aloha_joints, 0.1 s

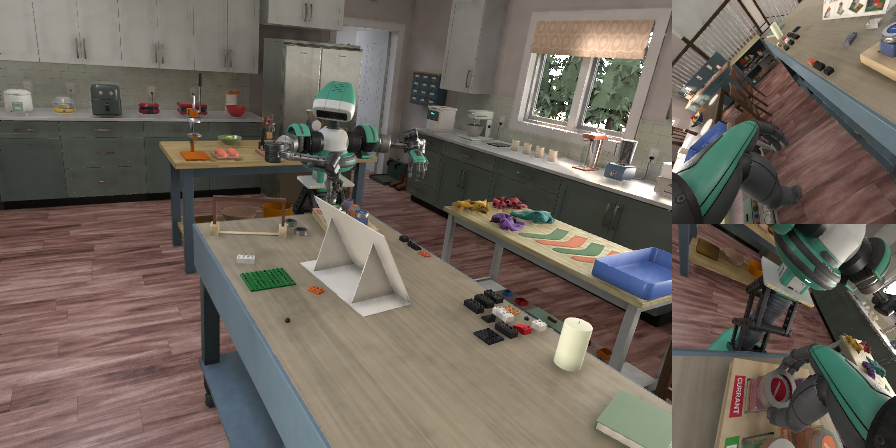R joints 92 45 -87 81 125 -103 -105, 440 -187 110, 0 2 -100, -83 56 0, 51, tips 15 13 124, 24 79 125, 6 79 125, -10 43 56, -22 42 51. L joints 70 78 -47 126 72 -84 45, 440 276 193, -1 0 -100, -100 0 1, 61, tips 15 -9 124, 24 -84 125, 6 -85 125, -10 -40 66, -22 -39 59. Torso joints 327. Base. Camera 2387 -1125 770, -84 42 -34, 42 90 8
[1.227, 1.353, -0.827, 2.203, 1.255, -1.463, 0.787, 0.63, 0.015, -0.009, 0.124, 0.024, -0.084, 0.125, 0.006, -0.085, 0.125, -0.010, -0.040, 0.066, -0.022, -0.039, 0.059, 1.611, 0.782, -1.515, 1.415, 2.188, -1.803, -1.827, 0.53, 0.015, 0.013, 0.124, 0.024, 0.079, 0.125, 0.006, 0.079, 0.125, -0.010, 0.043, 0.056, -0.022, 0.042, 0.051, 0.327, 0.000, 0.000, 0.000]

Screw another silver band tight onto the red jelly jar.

[1.227, 1.353, -0.828, 2.202, 1.255, -1.464, 0.787, 0.63, 0.015, -0.008, 0.124, 0.024, -0.084, 0.125, 0.006, -0.085, 0.125, -0.010, -0.040, 0.065, -0.022, -0.040, 0.059, 1.600, 0.782, -1.516, 1.416, 2.180, -1.795, -1.834, 0.38, 0.016, 0.036, 0.120, 0.023, 0.068, 0.124, 0.006, 0.067, 0.123, -0.010, 0.043, 0.056, -0.021, 0.041, 0.051, 0.327, 0.000, 0.000, 0.000]
